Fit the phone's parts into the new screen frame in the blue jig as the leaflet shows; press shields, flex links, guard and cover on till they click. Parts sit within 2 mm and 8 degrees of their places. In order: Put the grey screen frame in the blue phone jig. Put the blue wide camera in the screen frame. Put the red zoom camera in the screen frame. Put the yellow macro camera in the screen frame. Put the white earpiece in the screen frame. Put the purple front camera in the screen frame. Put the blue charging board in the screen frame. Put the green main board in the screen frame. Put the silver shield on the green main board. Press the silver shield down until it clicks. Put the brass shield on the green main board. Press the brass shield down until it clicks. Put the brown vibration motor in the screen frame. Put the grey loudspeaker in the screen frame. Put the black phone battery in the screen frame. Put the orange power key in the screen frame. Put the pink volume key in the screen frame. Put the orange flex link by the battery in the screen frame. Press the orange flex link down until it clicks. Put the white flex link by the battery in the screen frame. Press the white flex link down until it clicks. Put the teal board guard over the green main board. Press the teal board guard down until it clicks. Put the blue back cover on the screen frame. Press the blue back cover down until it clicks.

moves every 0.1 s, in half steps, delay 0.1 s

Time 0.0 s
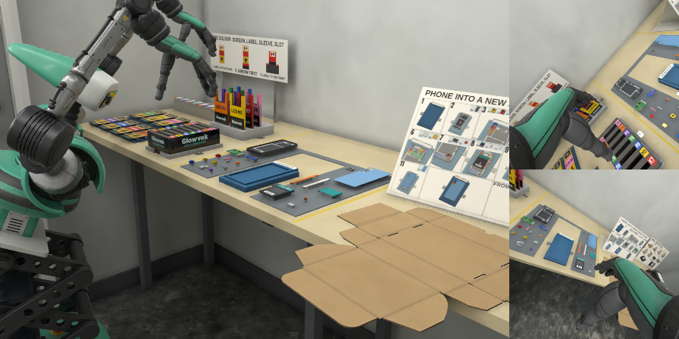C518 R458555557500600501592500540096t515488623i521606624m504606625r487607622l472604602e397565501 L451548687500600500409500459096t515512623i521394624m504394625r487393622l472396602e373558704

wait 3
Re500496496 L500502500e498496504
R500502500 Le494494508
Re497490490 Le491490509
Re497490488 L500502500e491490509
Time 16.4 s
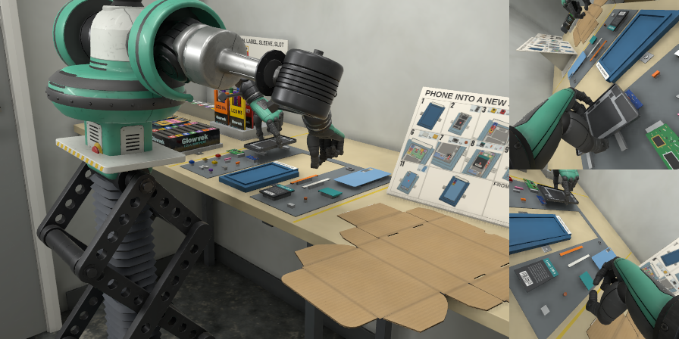C518 R539605569501600501544499590002t517534607i518560608m506543575r490540566l479539560e519535465 L509615667517598514435500576049t515496625i515408626m506456563r490459557l478459552e410545670

L480496399r499499499l500499499
L480498399e486486505
L480502399498500498500e494486504
L480502399
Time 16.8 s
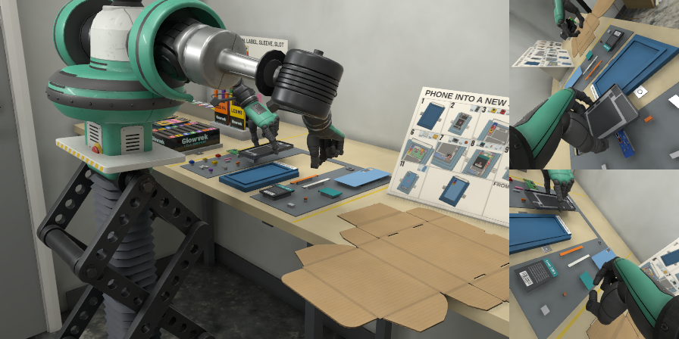C518 R539605569501600501544499590002t517534607i518560608m506543575r490540566l479539560e519535465 L505614647518597514435501576049t515496625i515408626m506455563r490458556l478458551e405543671

L480506399498500498500
L482508401
L482512405500500498500
L485512425500500498500
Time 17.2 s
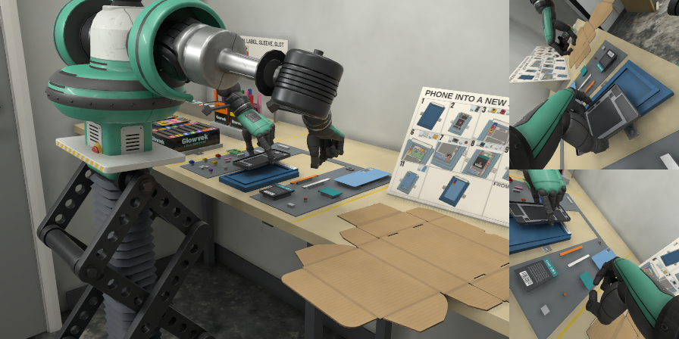C518 R539605569501600501544499590002t517534607i518560608m506543575r490540566l479539560e519535465 L501616624520597514435502576049t515496625i515408626m506455563r490458556l478458551e406543671

L489512447498500498500
L496508474
L499502490
hold
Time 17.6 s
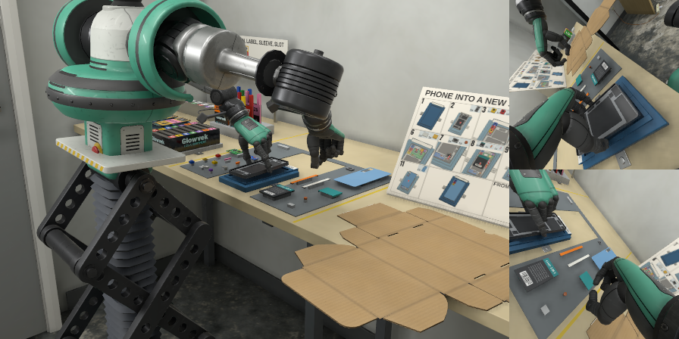C518 R539605569501600501544499590002t517534607i518560608m506543575r490540566l479539560e519535465 L500618617521597513435504576049t515496625i515408626m506455563r490458556l478458551e408545670

hold
L502502502500500498500
L504504502498500498500
L504506502
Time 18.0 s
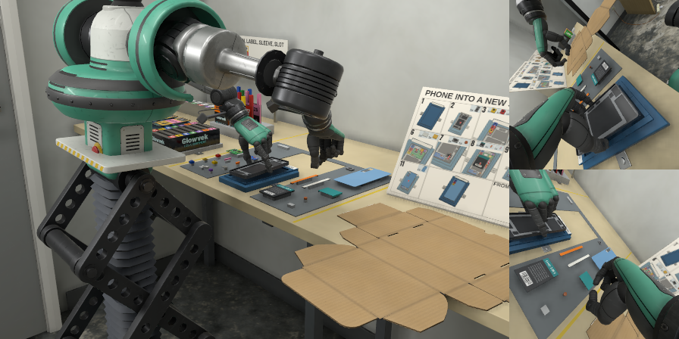C518 R539605569501600501544499590002t517534607i518560608m506543575r490540566l479539560e519535465 L500618617522597513435504576049t515496625i515408626m506455563r490458556l478458551e408545670

L502508500
L498506500
L496504500
hold
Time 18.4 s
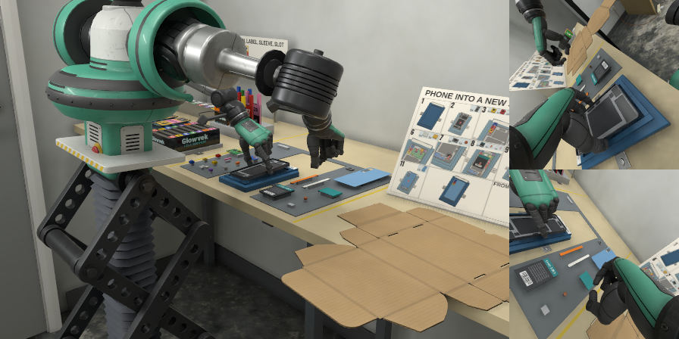C518 R539605569501600501544499590002t517534607i518560608m506543575r490540566l479539560e519535465 L501619617522597512435505576049t514496624i515408626m506455563r490458556l478458551e408546670

L496502502t502489500i500511501r500499500
Lt501496500i500504500
Lt500501500i500499500r500501500
L500500500i500499500r500501500
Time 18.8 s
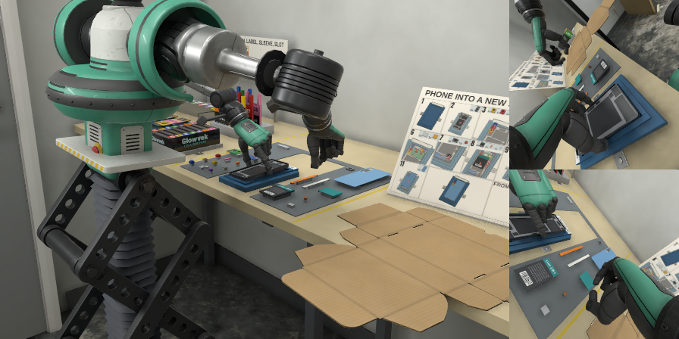C518 R539605569501600501544499590002t517534607i518560608m506543575r490540566l479539560e519535465 L500620617522597512435505576051t514497624i515407625m506455563r490458556l478458551e407546670

Lt500502500i500499500
Lt500503500i500498500
Lt500504500i500497500
Lt500504500i500498500
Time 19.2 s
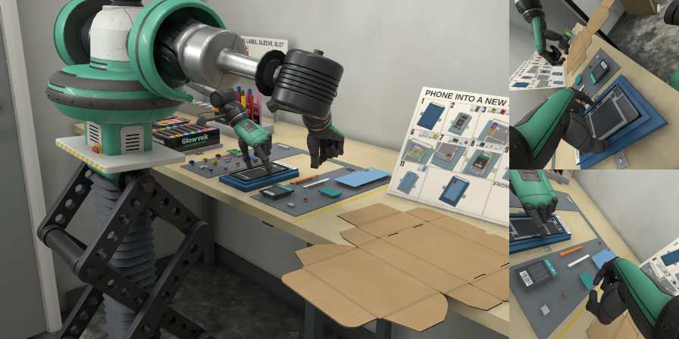C518 R539605569501600501544499590002t517534607i518560608m506543575r490540566l479539560e519535465 L500620617522597512435505576055t514499624i515404625m506455563r490459556l478458551e407546670

Lt500504500
Li500501500
hold
Lt500499500m500500501l500500501
Lt501500500m500501505r500501504l500501501
Li500499500m500500506l501502505
Lm500500506
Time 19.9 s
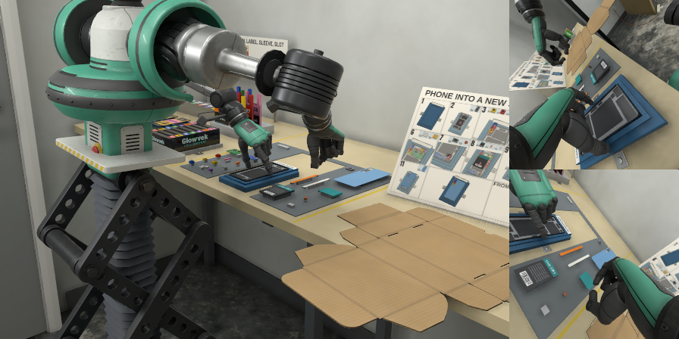C518 R539605569501600501544499590002t517534607i518560608m506543575r490540566l479539560e519535465 L500620617522597512435505576058t514503624i515404625m506456566r490459558l478459552e407546670

L500498500m500500504r500500502
L498488500m500501502r500500502l500500502
L494476502t501497500i500503500m500501504r500500506l500501504
L481474511498500502500t501493499i500509497
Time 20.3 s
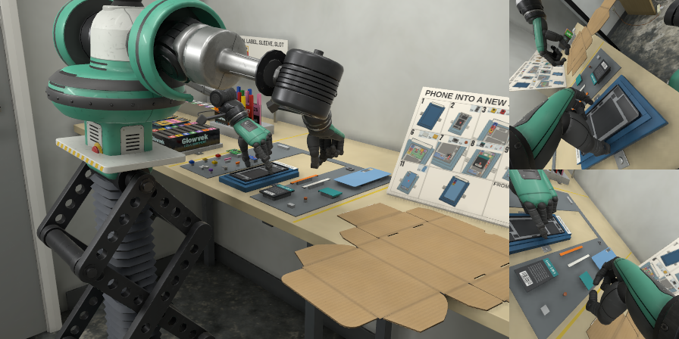C518 R539605569501600501544499590002t517534607i518560608m506543575r490540566l479539560e519535465 L500618617522597512435505576059t515503624i515403625m506456571r490460562l478460556e407546670

L467480520498498504500t501490495i500512491m500500503
L456488527498498506500t500488487i500513484r500500501
L452490531498500506500t500488484i501511486
L452494531496500506500t500490487i501510491
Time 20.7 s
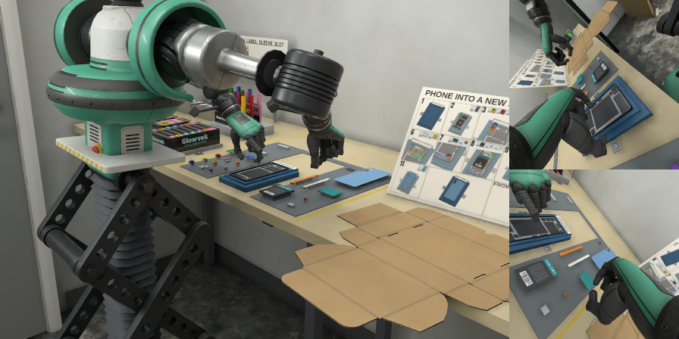C518 R539605569501600501544499590002t517534607i518560608m506543575r490540566l479539560e519535465 L493615621519598511435504575036t516489616i515420613m506457574r490460566l478461559e400543672

L450496531496500508500t501489493i501510497e452480503
L450500531496500508500t501490498i501510500e452480501
L450498531498500508500t501489499i501511500
L450500531498498508500i501505500
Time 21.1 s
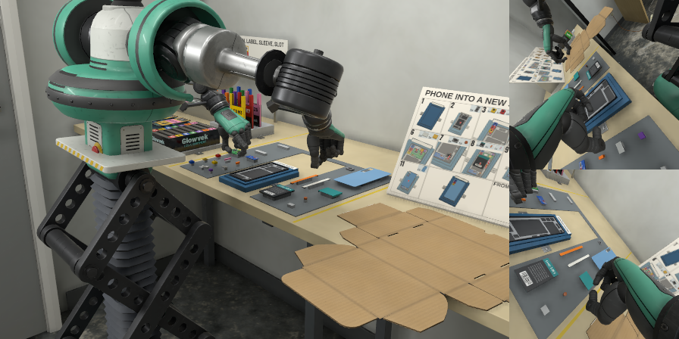C518 R539605569501600501544499590002t517534607i518560608m506543575r490540566l479539560e519535465 L483614627515599508434504575017t517477607i517432608m506457574r490460566l478461559e390539672

L450502531498498508500t501495500i501504500
L450504531496500506500t500497500i500501499
L450504531496500506500t500504500i501504499m500500499r500500499
L450504533498500508500t500502500i500501500m500499500r500500499
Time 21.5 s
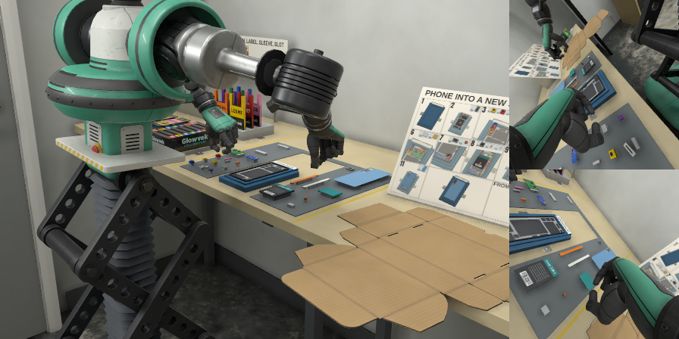C518 R539605569501600501544499590002t517534607i518560608m506543575r490540566l479539560e519535465 L472614634511599506434503575008t517470606i518437608m506457574r490460566l478461559e379537671

L452506531498500508500t501499500r500500501
L452508531496498508500t501497499i500502499m500500499r500500499
L450510531496498508500t500499500i499500500m500501500r500500501
L450510531498500508500t500499500i500501500r500500499
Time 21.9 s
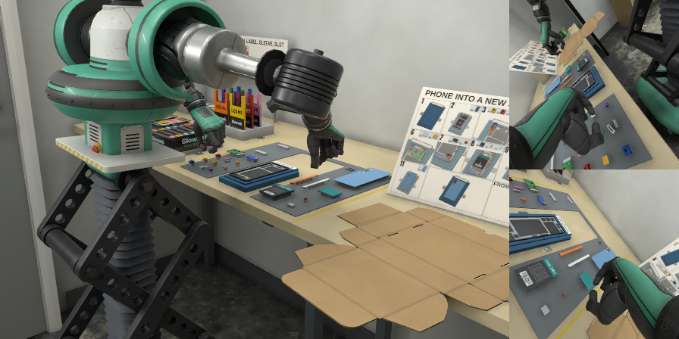C518 R539605569501600501544499590002t517534607i518560608m506543575r490540566l479539560e519535465 L462616640506600503433502574007t518470606i518439607m506456573r490460566l478461559e370535668

L454512529498500506500t500498501i500499501m500500501r500500501
L460514526498500506500
L467516522498500506500
L477514517498500504500
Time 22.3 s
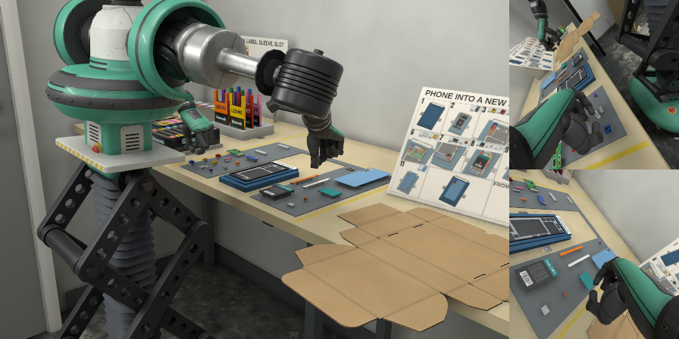C518 R539605569501600501544499590002t517534607i518560608m506543575r490540566l479539560e519535465 L453618645502600501433500574006t518468607i518438608m506457574r490460566l478461559e364534666

L483512511
hold
L498502502500500502500
L500500500
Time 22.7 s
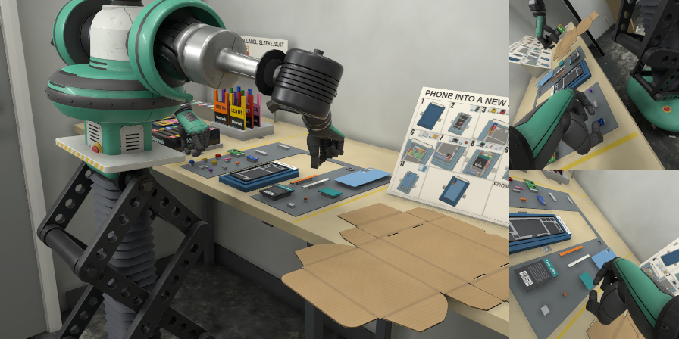C518 R539605569501600501544499590002t517534607i518560608m506543575r490540566l479539560e519535465 L450620647501600500433500574006t518468607i518438608m506457574r490460566l478461559e362534665

hold
L500502500
L502516500
L502528500
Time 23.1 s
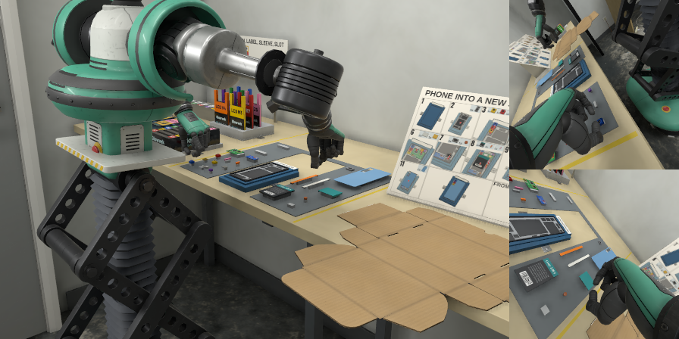C518 R539605569501600501544499590002t517534607i518560608m506543575r490540566l479539560e519535465 L450622647500600500433500574006t518468607i518438608m506457574r490460566l478461559e363534665

L502528500
L500520500
L500510500
hold
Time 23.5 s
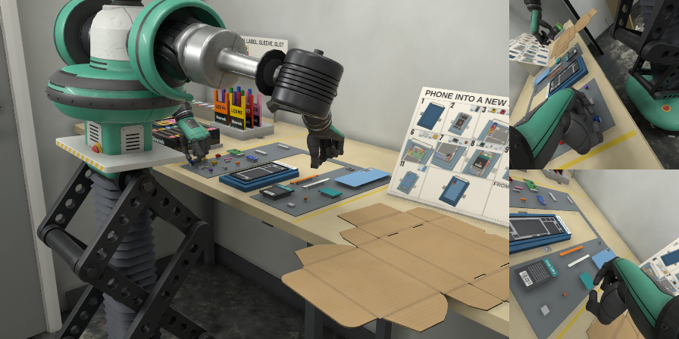C518 R539605569501600501544499590002t517534607i518560608m506543575r490540566l479539560e519535465 L450626647500600500433500574006t518468607i518438608m506457574r490460566l478461559e365535666

hold
Lt499498500i500503500
L500500500t499496500i500505500
Li501505500
Lt500497499i501506499
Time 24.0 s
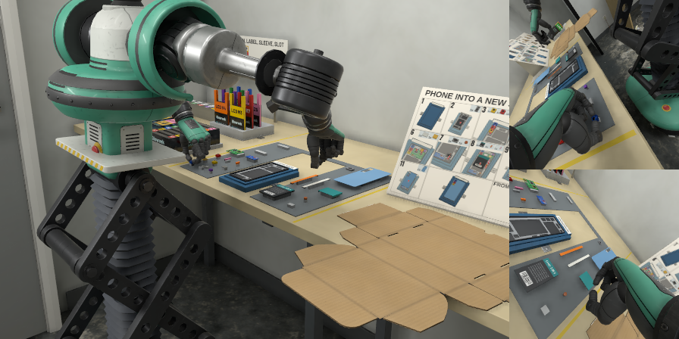C518 R539605569501600501544499590002t517534607i518560608m506543575r490540566l479539560e519535465 L450626647500600500433500574002t517466607i518441609m506457574r490460566l478461559e365536666

Lt501500498i501502498m500500499r500500499
Lt501498497i500504497m500500497r500500497l501499498
hold
Lt500496498m500500497r500500497l501499497
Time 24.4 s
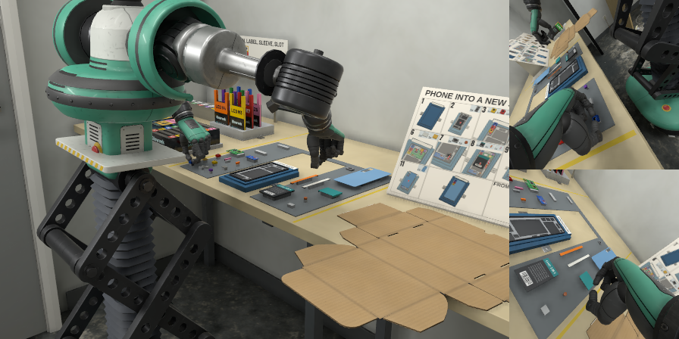C518 R539605569501600501544499590002t517534607i518560608m506543575r490540566l479539560e519535465 L450626647500600500433500574002t518466606i518442608m506457572r490460565l479460558e365536666

Lt500496499m500500497r500500497
Lm500500497r500500497l500500498
Lm500500497r500500497l500500498
L500498500
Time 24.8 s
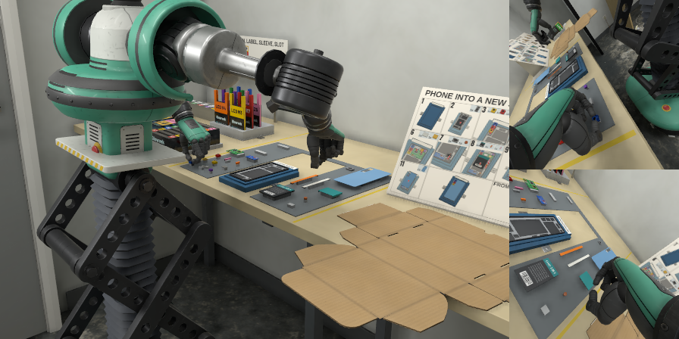C518 R539605569501600501544499590002t517534607i518560608m506543575r490540566l479539560e519535465 L450626647500600500433500574002t518466606i518442608m506457569r490460561l479460555e365536666

L508486499m500500497r500499497l500499498
L522472495
L553468485
L583474479m500499499r500499499l500500499e567510524
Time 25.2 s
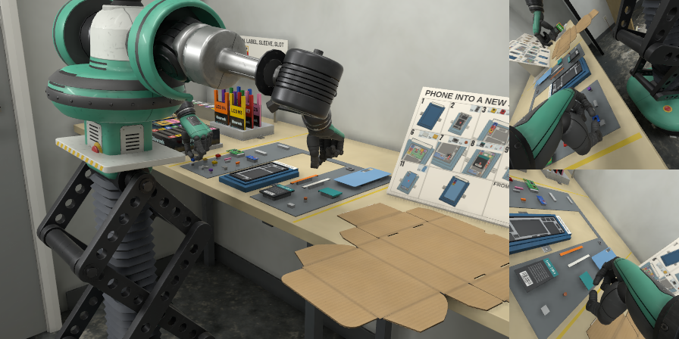C518 R539605569501600501544499590002t517534607i518560608m506543575r490540566l479539560e519535465 L455622646500600501433500574002t518466607i518442608m506457565r490459558l478459553e367536667

L602484474e590508530
L606490475e597512524
R500500500 L606494475e597516516
L606496475500498498500e600516508
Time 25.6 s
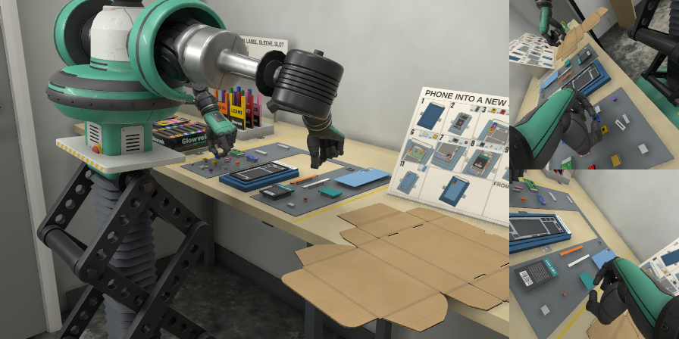C518 R539605569501600501544499590002t517534607i518560608m506543575r490540566l479539560e519535465 L476620641499600500433499574002t517466607i518442608m506456565r490458558l478459552e387538672

L606496475
L604500474
L604504474
L600506474
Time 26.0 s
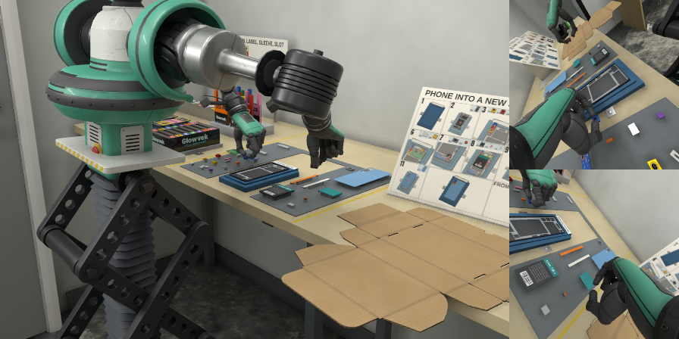C518 R539605569501600501544499590002t517534607i518560608m506543575r490540566l479539560e519535465 L494620637500600500433500574002t517466607i518442608m506456565r490458558l478459552e402541672

L581506479
L557508486e555506481
L528506494
hold
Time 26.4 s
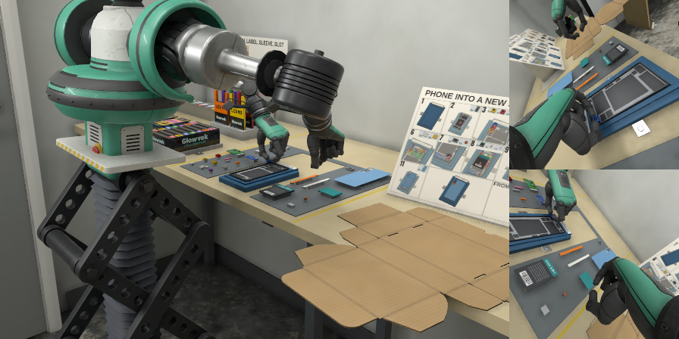C518 R539605569501600501544499590002t517534607i518560608m506543575r490540566l479539560e519535465 L510621633500600500433500574002t517466607i518442608m506456565r490458558l478459552e418544668

L498502502500498500500
hold
hold
L500506500
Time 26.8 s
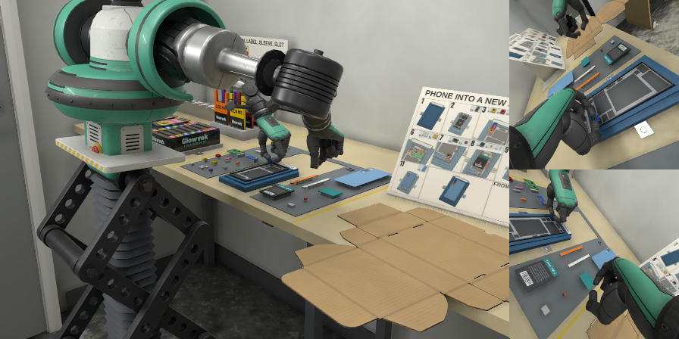C518 R539605569501600501544499590002t517534607i518560608m506543575r490540566l479539560e519535465 L510621633500600500432500573002t517466607i518442608m506456565r490458558l478459552e419544668

L500514502t500497498i500503499
L500512502t500499500i500501500
L502506502t500501500i500499500
L500504500t500502500
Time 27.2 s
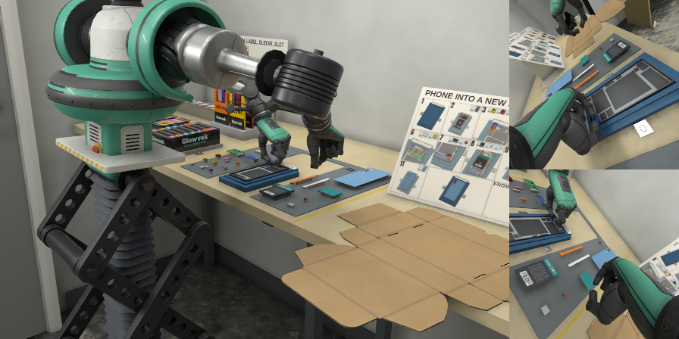C518 R539605569501600501544499590002t517534607i518560608m506543575r490540566l479539560e519535465 L510623634500600500432500573002t517466607i518442608m506456565r490458558l478459552e420545667

L500506500t500503500i500498499
Li500498500
hold
Lt500503502
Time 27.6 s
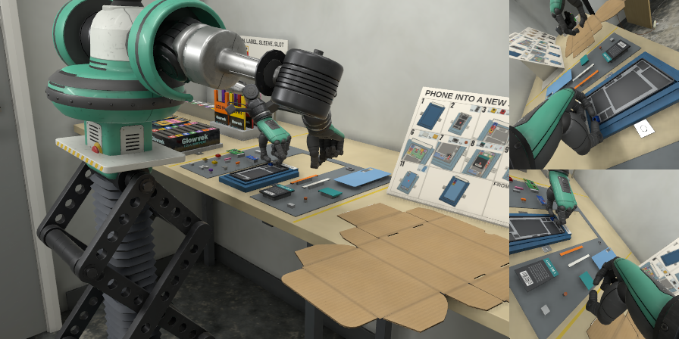C518 R539605569501600501544499590002t517534607i518560608m506543575r490540566l479539560e519535465 L510624634500600500432500573005t518468605i518440608m506456565r490458558l478459552e420545667

hold
L498500502
L492486505
L483468511t500503502
L460460530t500500501i500498500m500500502r500500502l500500502
L433464550t500498500m500501505r500501504l500500503
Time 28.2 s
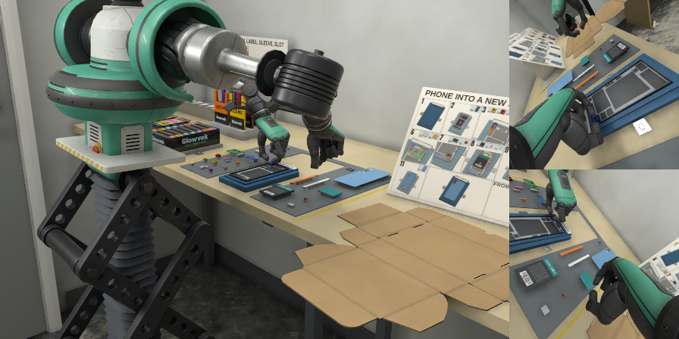C518 R539605569501600501544499590002t517534607i518560608m506543575r490540566l479539560e519535465 L508620635500600501432500573008t518470607i518440608m506456565r490458558l478459552e415543669

L414478563500500500500t500498499m500500506l500500503e410480522
L410490564m500500506r500500504l500500503e407480516
L410500564t500499499m500500504r500499503l501502503e411486508
L410504564m500500503r500500502l501502503e416494501
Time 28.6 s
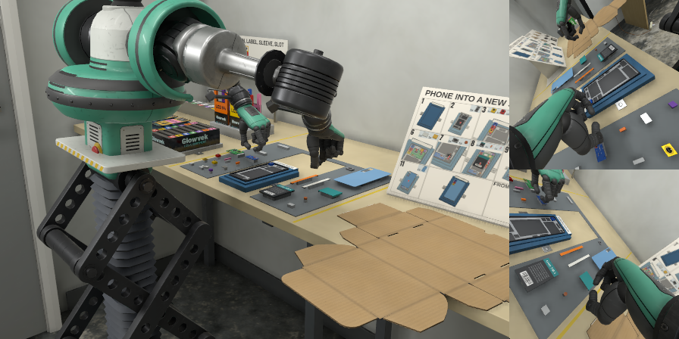C518 R539605569501600501544499590002t517534607i518560608m506543575r490540566l479539560e519535465 L491616647501600501432500573007t518468607i518438608m506456572r490459563l478459556e396539673

L412510565r500500502l501501503e422492497
L414514563500502502500
L433518550r500501501l500500501
L452518535r500501501
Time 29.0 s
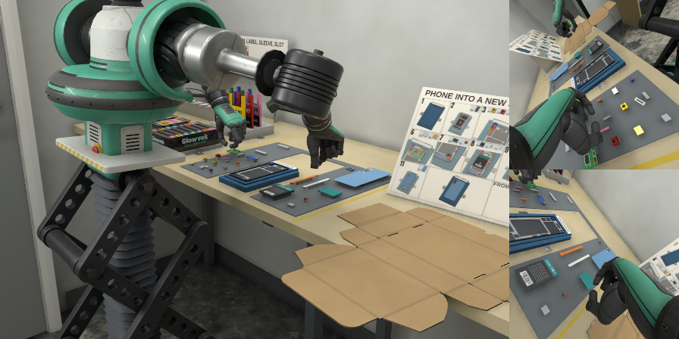C518 R539605569501600501544499590002t517534607i518560608m506543575r490540566l479539560e519535465 L475617658501600501432500573006t518468606i518438608m506456574r490459565l479461559e384538672

L477514517
L492504507500500500500
L500500500
hold
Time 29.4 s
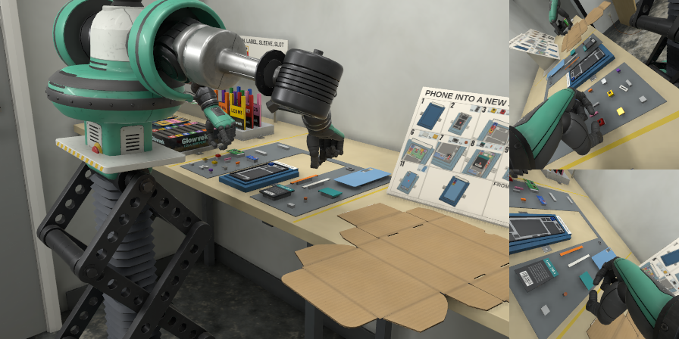C518 R539605569501600501544499590002t517534607i518560608m506543575r490540566l479539560e519535465 L469620663501600501433500574006t518468606i518438608m506456574r490460566l479461560e380538671

hold
hold
L500514500
L500528500500502500500
L500530500
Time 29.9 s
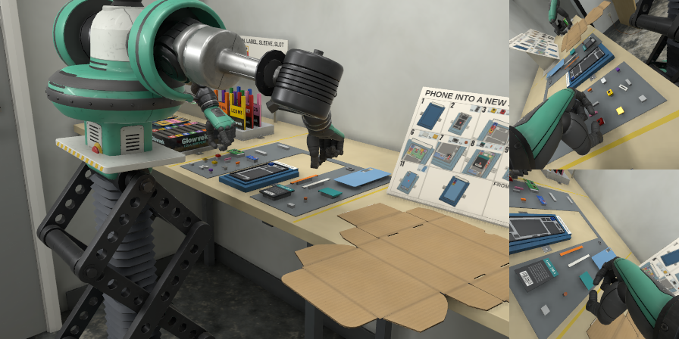C518 R539605569501600501544499590002t517534607i518560608m506543575r490540566l479539560e519535465 L469622663500600500433500574006t518468606i518438608m506456574r490460566l479461560e380539671

L502520502
L500510500
hold
hold
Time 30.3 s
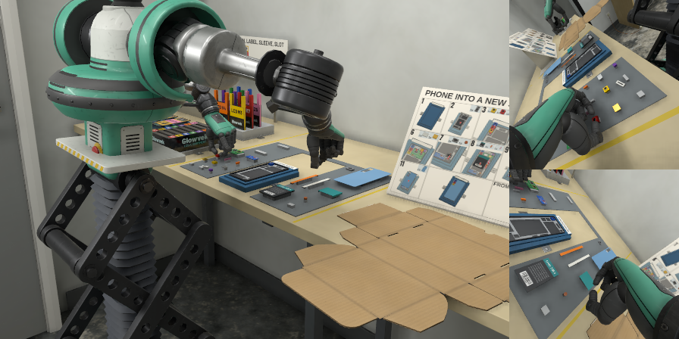C518 R539605569501600501544499590002t517534607i518560608m506543575r490540566l479539560e519535465 L469626663500600500433500574006t518468606i518438608m506456574r490460566l479461560e382541671

Lt500498500i500503500
L500500500t500496500i500505500
Lt500496500i500505500
Lt500497500i500505500
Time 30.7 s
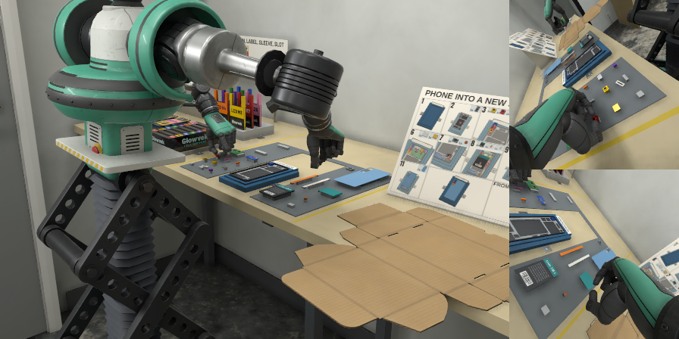C518 R539605569501600501544499590002t517534607i518560608m506543575r490540566l479539560e519535465 L469626663500600501433500574002t518465606i518441608m506456574r490460566l479461560e382541671

L500500500t500501499i500501499
Lt501498498i501503498m500500498r500500498l500500498
Li501503497m500500497r500500497l501500497
Lt500496498i500504498m500500497
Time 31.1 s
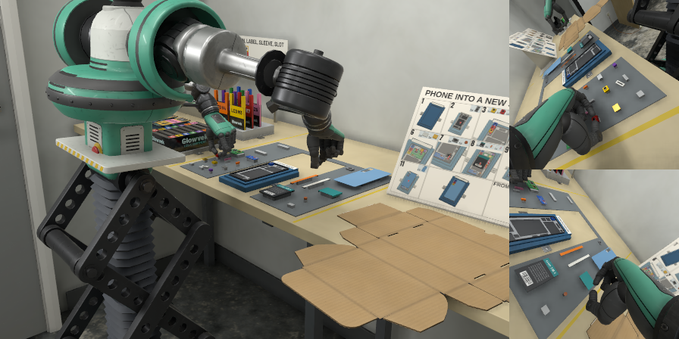C518 R539605569501600501544499590002t517534607i518560608m506543575r490540566l479539560e519535465 L469626663500600501433500574002t518466606i519442608m507456573r490460565l479461559e382541671

Lm500500497r500500497l501499497
Li501504499m500500497r500500497
Lm500500497l500500498
L500496498m500500497r499500497l500500498
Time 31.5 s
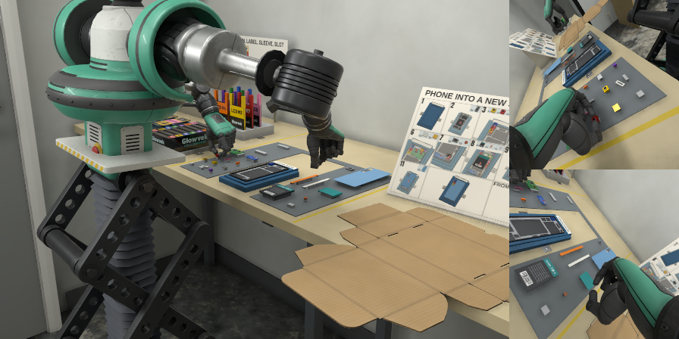C518 R539605569501600501544499590002t517534607i518560608m506543575r490540566l479539560e519535465 L469626663500600501433500574002t518466606i519442608m507456569r491460561l479460555e382541671

L506484494
L517472485m500500497r500499498l500499498
L540468464
L562476444e548496507
